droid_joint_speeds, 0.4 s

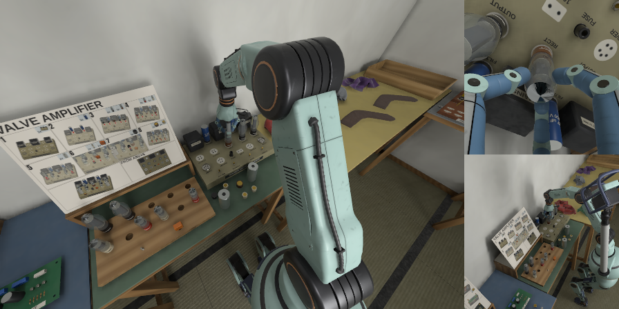R joints 11 23 83 2 62 -106, 518 -100 146, 1 -1 -100, -9 100 -1, 28, tips 0 -23 145, 18 11 145, -19 11 145. Torso joints 185. Base. Camera 41 170 629, 55 -34 -77, -52 -85 0

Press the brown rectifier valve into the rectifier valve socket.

[0.01, -0.04, -0.01, 0.01, 0.05, -0.01, 0.91, 0.000, 0.000, 0.000, 0.000, 0.000, 0.000, 0.000, 0.000, 0.000, 0.001, 0.000, 0.000, 0.000]
